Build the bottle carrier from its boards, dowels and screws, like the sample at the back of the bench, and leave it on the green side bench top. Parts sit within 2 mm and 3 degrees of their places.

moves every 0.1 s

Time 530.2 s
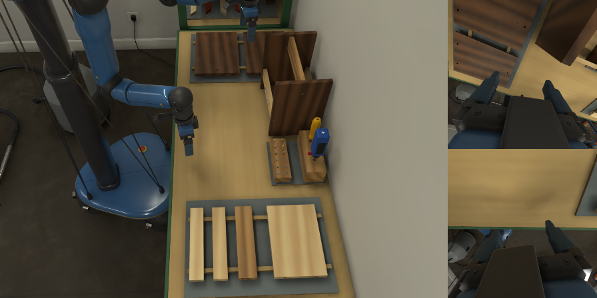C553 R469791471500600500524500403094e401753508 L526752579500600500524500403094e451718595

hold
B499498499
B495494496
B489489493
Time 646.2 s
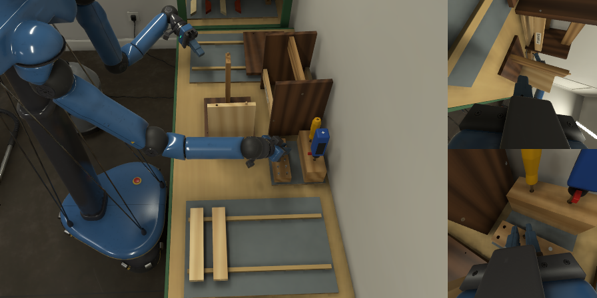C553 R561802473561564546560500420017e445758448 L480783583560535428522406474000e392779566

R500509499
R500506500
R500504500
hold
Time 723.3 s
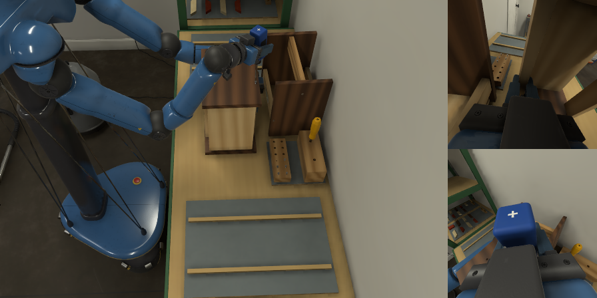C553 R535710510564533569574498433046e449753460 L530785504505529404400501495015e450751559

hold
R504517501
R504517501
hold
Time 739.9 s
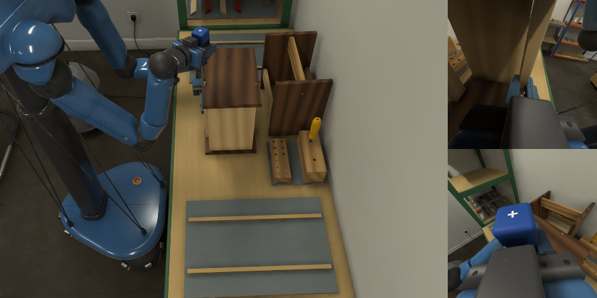C553 R490709509551533579584499446046e434765458 L486785503505529404400501495015e404777557

hold
R504512500
hold
hold
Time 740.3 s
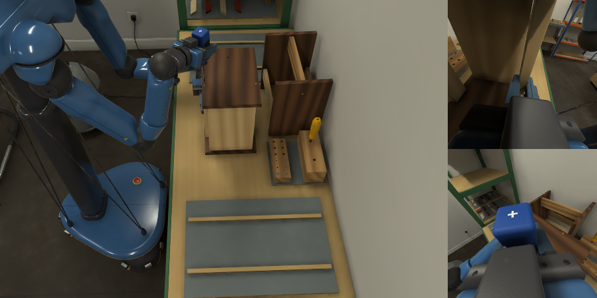C553 R490710509551533579584499446046e434766457 L486785503505529404400501495015e404777557

R503512501
hold
R503512500
hold
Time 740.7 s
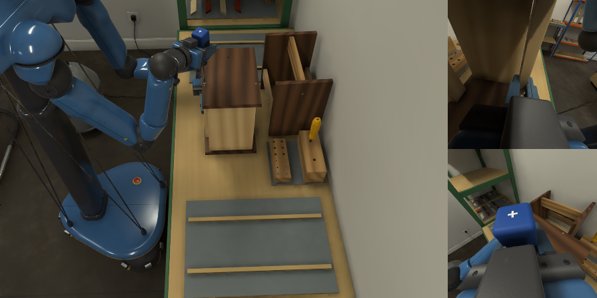C553 R490710509551533579584499446046e433766457 L486785503505529404400501495015e404777557

R504512500
hold
hold
R503512500
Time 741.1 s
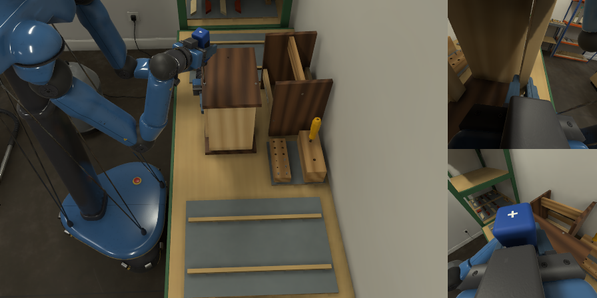C553 R490710509551533580585499447046e433766457 L486785503505529404400501495015e404777557

hold
R503512500
R504512501
hold
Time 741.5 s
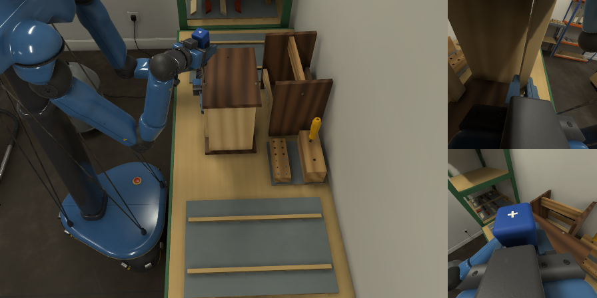C553 R490711509551533579585499447046e433766457 L486785503505529404400501495015e404777557

R504512500
R503512500
R503512500
hold
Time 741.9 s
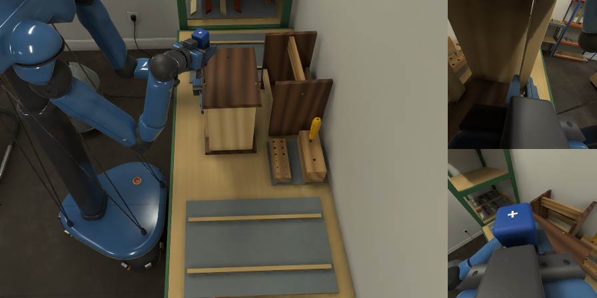C553 R490711509551533580585499447046e432766457 L486785503505529404400501495015e404777557

R504512500
hold
R504512501
R503512500
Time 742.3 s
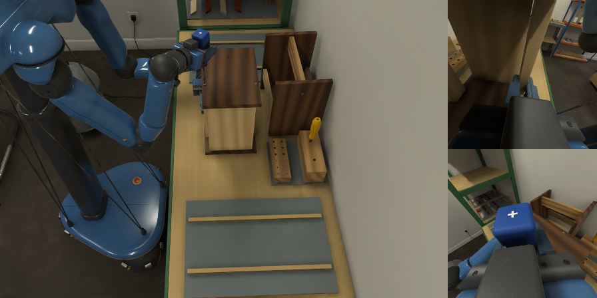C553 R490712509550533580585499447046e432767457 L486785503505529404400501495015e404777557

R503512500
R503513500
hold
hold
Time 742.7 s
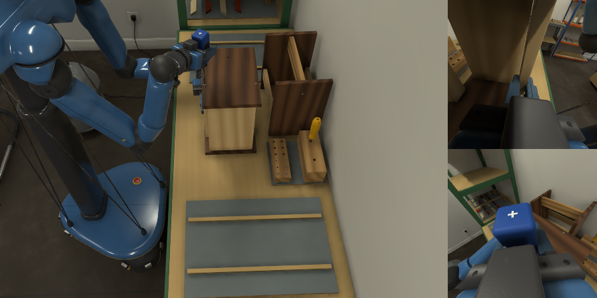C553 R490712509551533580585498447046e432767457 L486785503505529404400501495015e404777557

R504513500
hold
R504513500
hold
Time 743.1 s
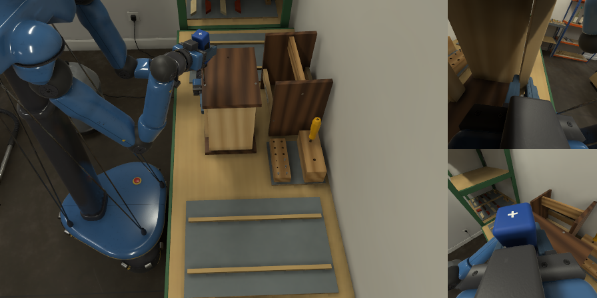C553 R490712509550533580585498447046e431767457 L486785503505529404400501495015e404777557

hold
R504513500
hold
hold
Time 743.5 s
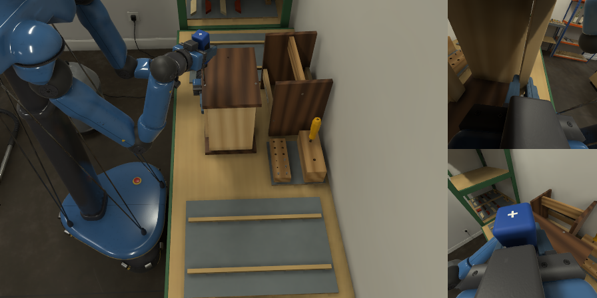C553 R490712509550533580585499447046e431767457 L486785503505529404400500495015e404777557

hold
hold
R504509500
R504506500 L501501499500499500521
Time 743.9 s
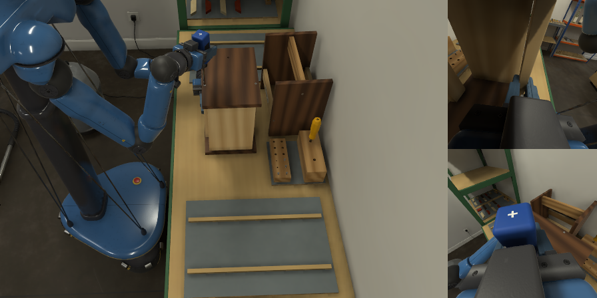C553 R490712509550533580585499448046e431767457 L486785503505529404400501495015e404777557

R503499500
R503491499
R504481498499501499500
R507477494499501496500
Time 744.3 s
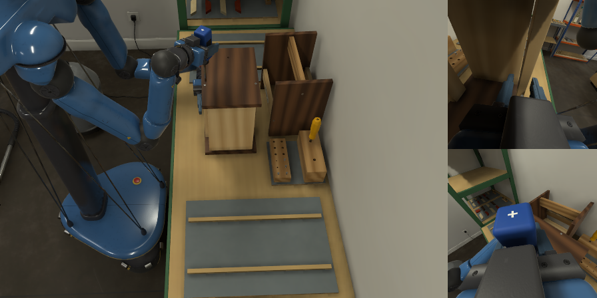C553 R491709508551535579584499446046e436764458 L486785503505529404400500495036e404778557

R515481487497502493500
R524488479495504489500 L499499501
R533499470493505486500 L499500505
R539509463491505484500 L499501508
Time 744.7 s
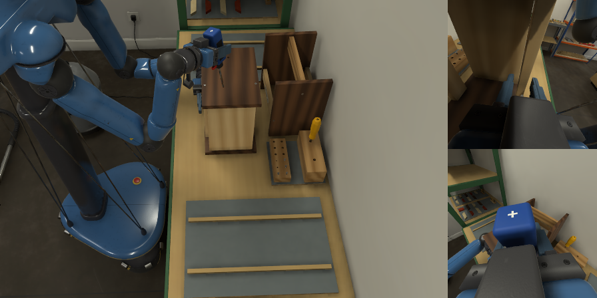C553 R504705498561531572579479442046e441761454 L486785504505529404400501494036e404777557

R540516460490503485500 L499501513501498501500
R537522459490502487500 L498501517502496501540
R535527461492502491500 L498502516504490502540
R533531464495501495500 L497502511506484503540
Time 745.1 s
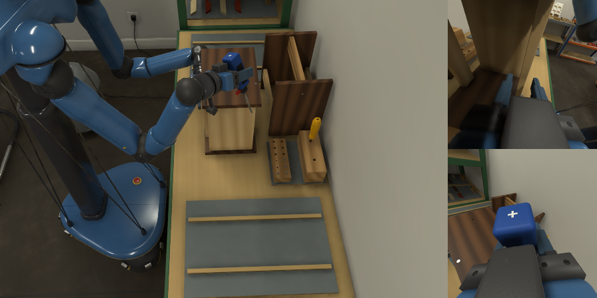C553 R521715480568529567572459444046e437764446 L486786510515534407401498483047e400778558

R532534467499501499500 L496502505508478504540
R532537470502502503500 L494501501508473505500
R533539473506504507500 L492499501507470505500
R535541476509506509500 L490498505506469504500
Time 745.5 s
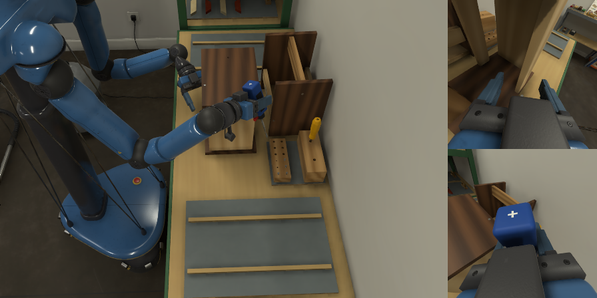C553 R533729469569530566572464441046e434765441 L484786511543545422414496450077e381780557

R536542478511508510500 L489498510504469502500
R535542480511511511500 L488498514502469501500
R532541481509512510500 L490499518501470499500
R530539483508513509500 L492500521501472496500
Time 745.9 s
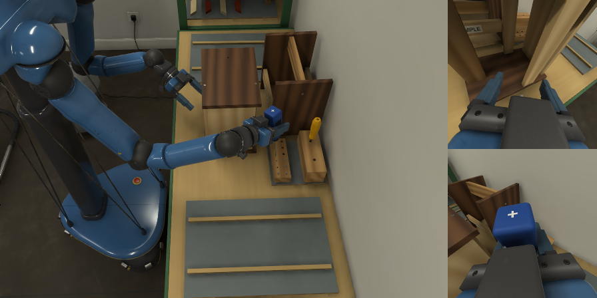C553 R549748459573531561567485427046e435764439 L479785517573549451446497416080e361777562

R524534486507512508500 L496501522500475494500
R517529490505509507500 L500502523500478491500
R513525492504507505500 L503501523500480490500
R509519495502505503500 L506499522499483488500
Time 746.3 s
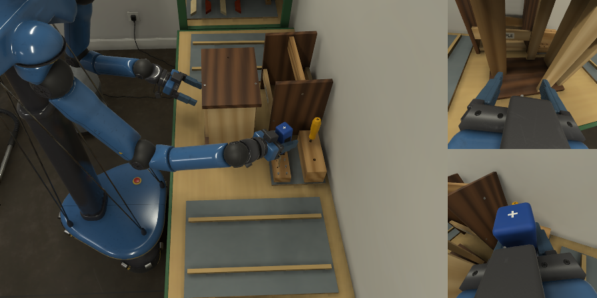C553 R558763454579534552556498417046e436764439 L479786528591537482480502402080e353773570

R505514497501503502500 L510498521498485485500
R503511498501502501500 L511498521498487484500
R501508499 L515496520498489484500
R500505500500501501500 L520494520498490484500
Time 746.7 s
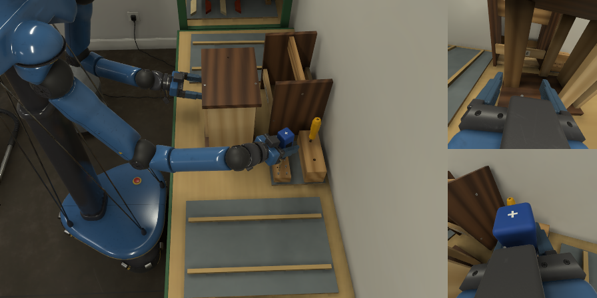C553 R559767453579534550553500416046e436764439 L485785536599514498498501400080e353773571

R499503500 L522494517499492486500
R499501500500500500500 L523496513499495489500
L520497508499498493500
L513498504
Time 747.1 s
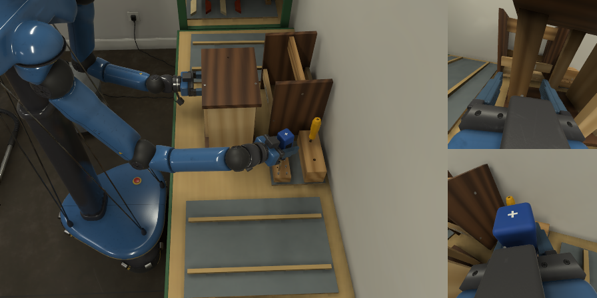C553 R559768453580535550553500415046e436764439 L494783541600500504504500400080e360776566

L507499502
hold
hold
L499499500
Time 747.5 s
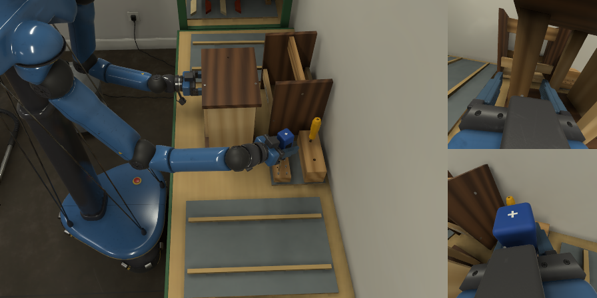C553 R559768453579535550553500415046e436764439 L495783541600500504504500400080e361777565

hold
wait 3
R500499500
R500500500
R499501499
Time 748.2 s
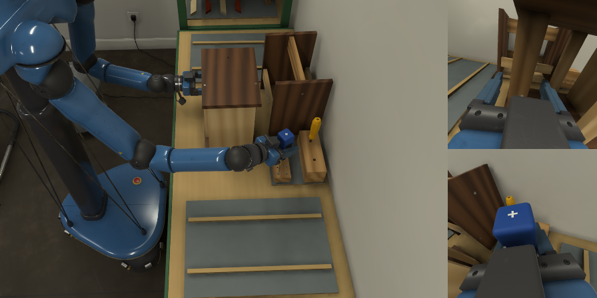C553 R560769453579534550553500415046e436764439 L495783541600500504504500400080e361777565

R499503499
R499503500
R499502500
R499502500
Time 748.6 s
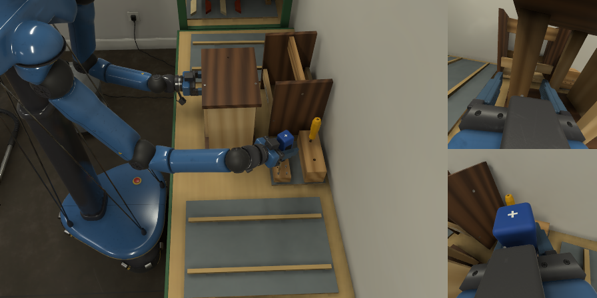C553 R559770453580534550553500415046e436764439 L495783541600500504504500400080e361777565

R500502500
R500503500
R499504500 L500500500
hold
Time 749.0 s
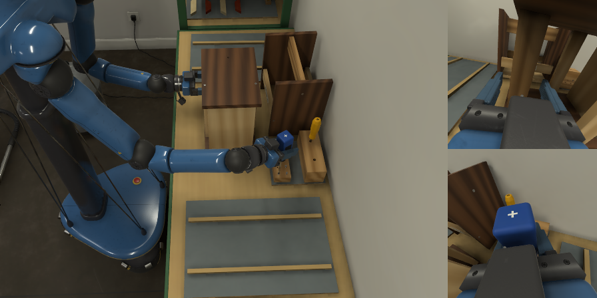C553 R559770453580534550553499415046e436764439 L495783541600500504504500400080e361776565

R500505500
hold
hold
R500501500
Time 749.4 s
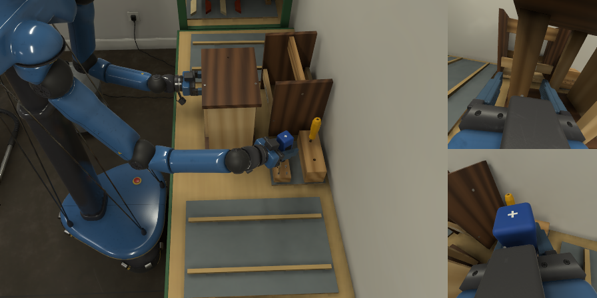C553 R559771453580534550553500415046e436764439 L495783541600500504504500400080e361777565

R500498500
R500493500
R500485500
R499476501
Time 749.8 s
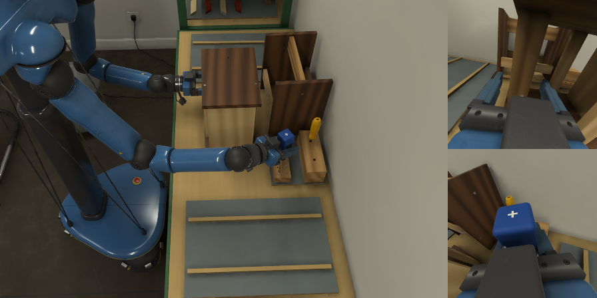C553 R560768453579535550553500415046e436764439 L496783541600500504504500400080e361777565

R498471502498500499500
R497466507495501497500
R497462512493501494500
R495459520490500491500
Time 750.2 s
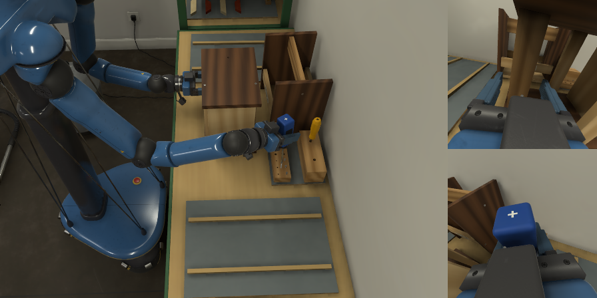C553 R558752456582534546552489415046e437763440 L496783541600500504504500400080e361777565

R492456527488500489500
R489455532488499489500
R487455535490498489500
R485456536492498491500
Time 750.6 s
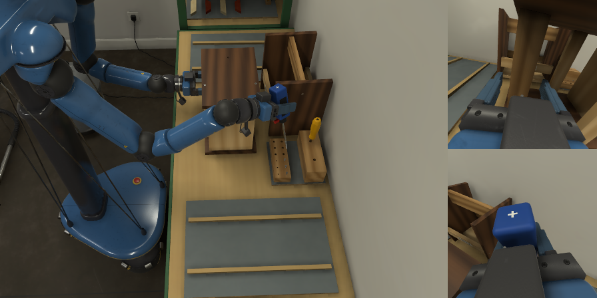C553 R555735469586528543550469419046e438763447 L496783541600500504504500400080e361777565

R483457537494497492500
R482458539496495493500
R480459540498494495500
R478462540499494497500
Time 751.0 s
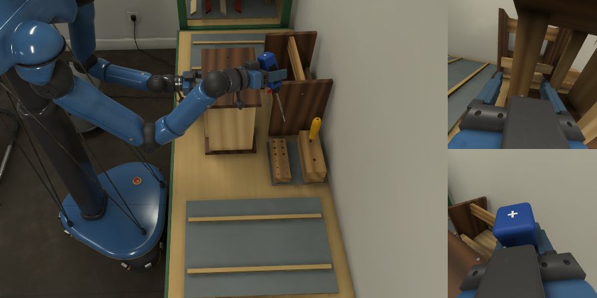C553 R546715488585522547552458425046e441761454 L496783541600500504504500400080e361777565

R476464541500494498500
R474466543502493499500
R473469544503493500500
R472472544503493503500
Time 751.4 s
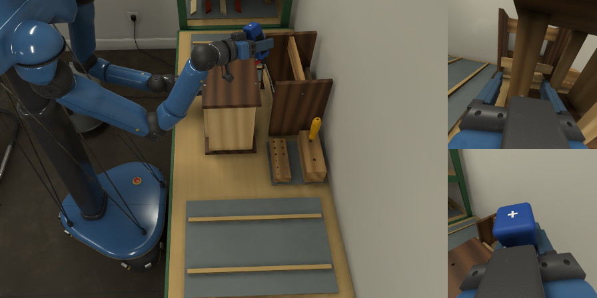C553 R536703504581520554558459429046e444757462 L496783541600500504504500400080e361777565

R470474545504493505500
R469479546505493508500
R469484547506493510500
R471491547507495513500
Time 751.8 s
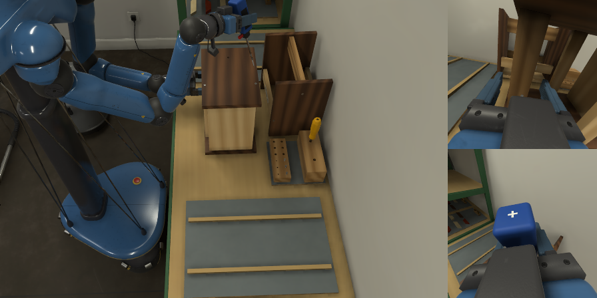C553 R521693527572525565570475433046e447751474 L496783541600500504504500400080e361777565

R474499546508497516500
R479507539507499516500
R485512529506500513500
R491515517504501509500
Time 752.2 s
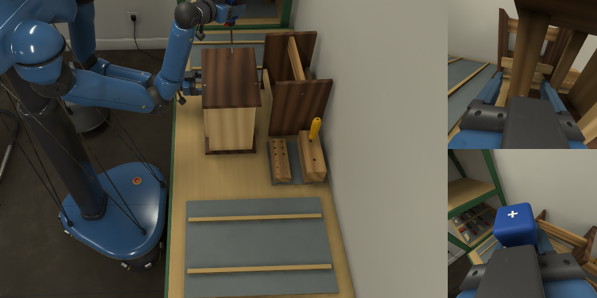C553 R513697543565533569574497432046e445749484 L495783541600500504504500400080e361777565

R496514507502501505500
R499509501
R499506500
hold
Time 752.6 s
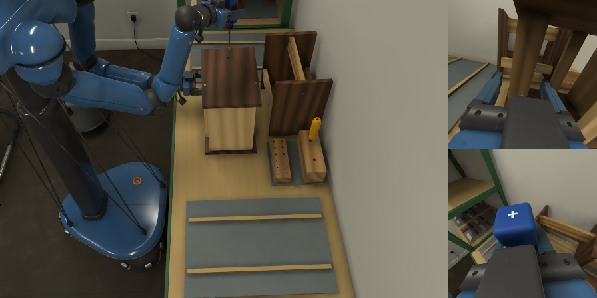C553 R513702544564535569573500432046e442751484 L496783541600500504504500400080e361777565

hold
hold
hold
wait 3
R499500500
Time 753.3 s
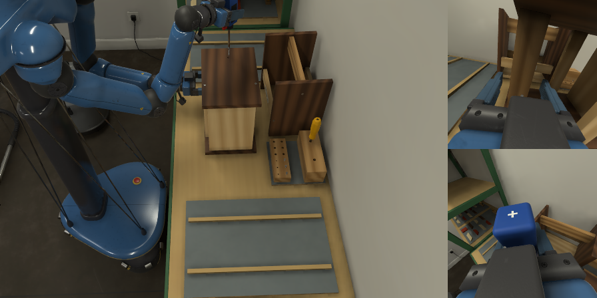C553 R513702544564535569573500432046e442751484 L496783541600500504504500400080e361777565

R499502500
R499504499
R498505498
R498507498
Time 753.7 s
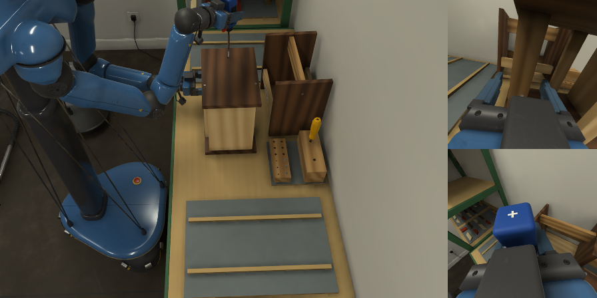C553 R513704544564534569573500432046e441753483 L496783541600500504504500400080e361777565

R499509499
R499510500
R499510500
R499509500
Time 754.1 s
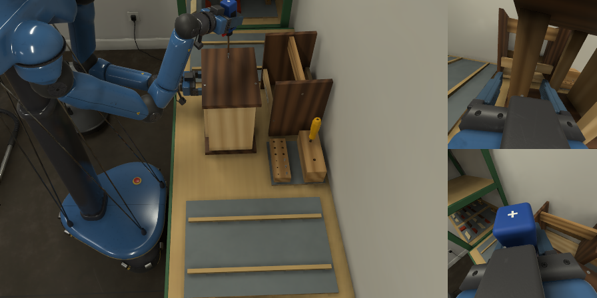C553 R512708544564534569573500432046e438756481 L495783541600500504504500400080e361777565

R499507500
R500507500
R501508500
R502509501
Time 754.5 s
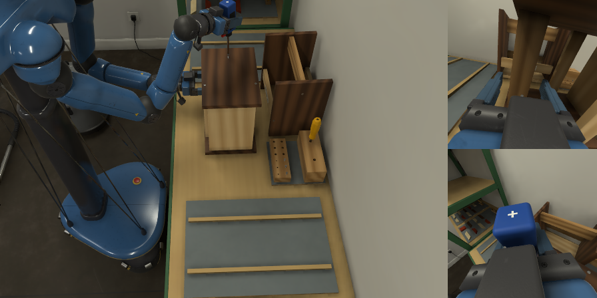C553 R512708543564533569573499432046e438757481 L495783541600500504504500400080e361776565

hold
R502510501
hold
hold
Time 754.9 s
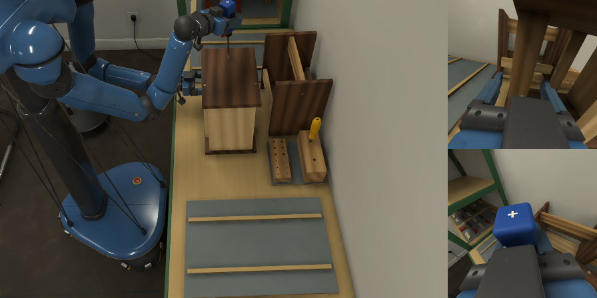C553 R512709543564533569573499432046e437757481 L495783541600500504504500400080e361777565

R502510501499500502500
hold
hold
hold
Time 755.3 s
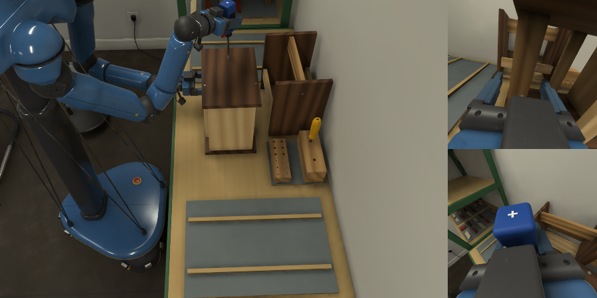C553 R512709543564533569574499432046e437757480 L495783541600500504504500400080e361777565

hold
R502508500
hold
hold
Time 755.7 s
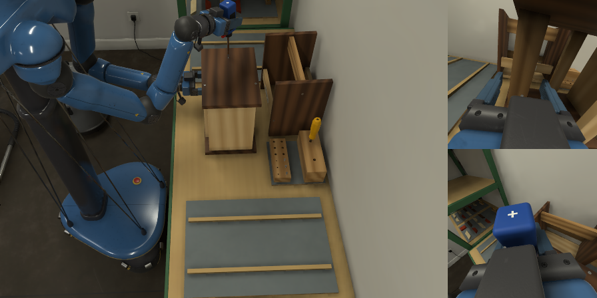C553 R512709543564533569574499433046e437757480 L495783541600500504504500400080e361777565

R502509500 L504500500
R502511500 L508500500
R502514500 L514500501500499500500
R503516500 L520501501
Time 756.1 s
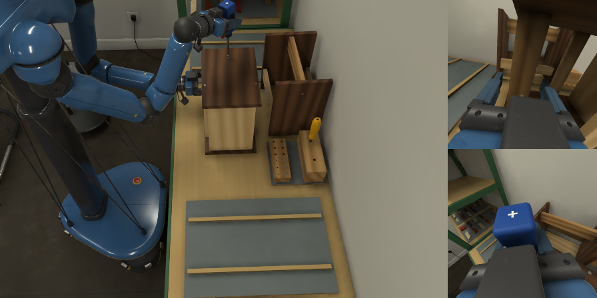C553 R511709543564532570574499433046e437757480 L499783541600500505505500400080e364777563

R503517501 L522501500500500500500
R504518501 L522501501
L519501501
L515501501500500500500
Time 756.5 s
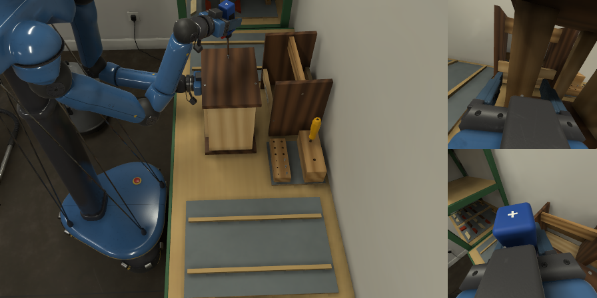C553 R511710543564532570574499433046e436758480 L506782541600499504504500400080e372779560

R504518501 L511502501
L508501501
hold
hold
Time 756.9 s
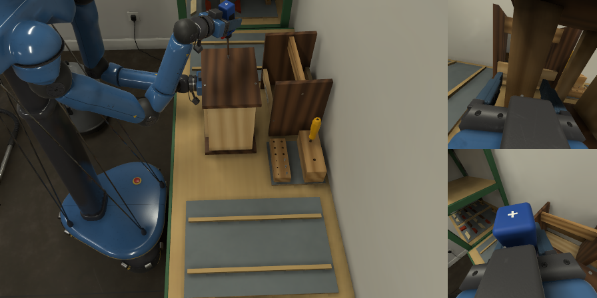C553 R511710543564532570574499433046e436758479 L509783541600499505505500400080e374779560

hold
L502502500500500500460
R504516501 L502502500500500500460
R504516501 L502501501500500501460
